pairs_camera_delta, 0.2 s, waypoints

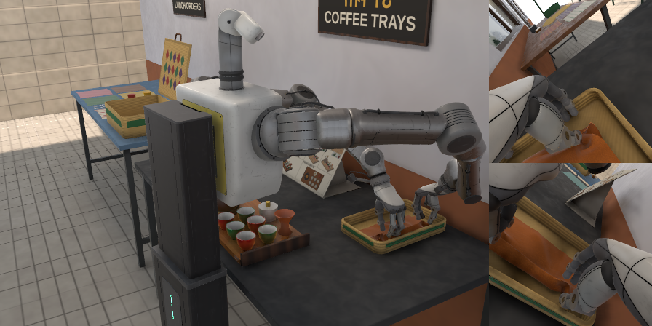R 608 184 1623, 5 93 36, -45 -30 84, 24, tips 15 30 134, 26 71 135, 7 71 135, -11 43 71. L 461 217 1559, 4 93 36, -45 -30 84, 24, tips 15 -30 134, 25 -71 135, 7 -71 135, -11 -43 71. Base. Camera 828, -4 -93 -36

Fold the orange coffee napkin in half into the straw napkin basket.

R: position x=+1 y=-14 z=-10 rotation rx=-0.5 ry=-0.5 rz=+0.1 grip=+1 thumb thumb_x=+0 thumb_y=+0 thumb_z=+0 index index_x=+0 index_y=+0 index_z=+0 middle middle_x=+0 middle_y=+0 middle_z=+0 ring ring_x=+0 ring_y=+0 ring_z=+0 | L: position x=+1 y=-15 z=-10 grip=+1 thumb thumb_x=+0 thumb_y=+0 thumb_z=+1 index index_x=+0 index_y=-1 index_z=+1 middle middle_x=-1 middle_y=-1 middle_z=+0 ring ring_x=+0 ring_y=+0 ring_z=+0 | base forward=+0 left=+0 turn_left=+0.0
